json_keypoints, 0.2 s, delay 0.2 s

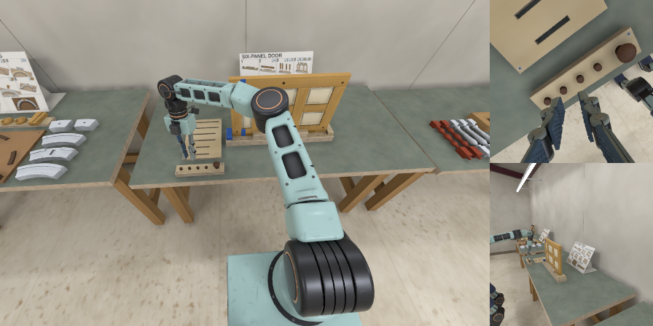R 529 328 113, -19 2 -98, -35 -94 5, 23. Base. Camera -6 130 729, 61 -5 -79, -8 -100 0
{"arm": {"points": [552.2, 325.6, 231.0, 537.0, 347.9, 112.1, 521.9, 307.2, 114.3]}, "base": [0.0, 0.0, 0.000]}

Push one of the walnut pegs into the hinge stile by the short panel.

{"arm": {"points": [557.6, 356.7, 192.1, 532.7, 394.8, 79.0, 511.7, 356.7, 79.1]}, "base": [0.1, 0.1, 0.000]}
